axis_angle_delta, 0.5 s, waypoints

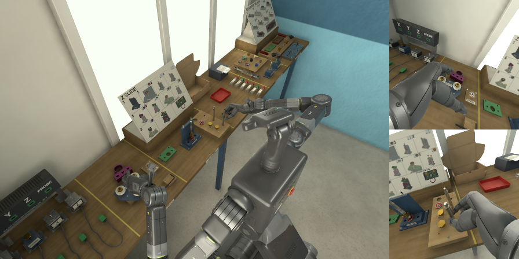R 445 -322 98, 31 70 -64, 92 -39 1, 0, tips 15 35 124, 16 57 125, 7 44 66, -9 41 58, -21 40 53. L 439 301 215, 49 -59 -64, -77 -64 0, 96, tips 15 12 123, 21 -106 124, 4 -106 125, -13 -107 122, -28 -104 102. Base. Camera -135 552 1145, 46 -48 -74, -74 -67 -2

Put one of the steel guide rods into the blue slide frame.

right position: 0.3 0.8 3.9; rotation: -0.22 0.22 -0.95 1.6; gripper: 0.0; thumb: 0.1 1.1 -0.4; index: 0.2 -1.2 -0.4; middle: 0.0 0.1 -0.4; ring: -0.1 0.1 -0.1; little: 0.0 0.1 -0.1
left position: 0.0 0.0 0.0; rotation: 0.46 -0.89 -0.01 0.1
base: 0.0 0.0 0.0
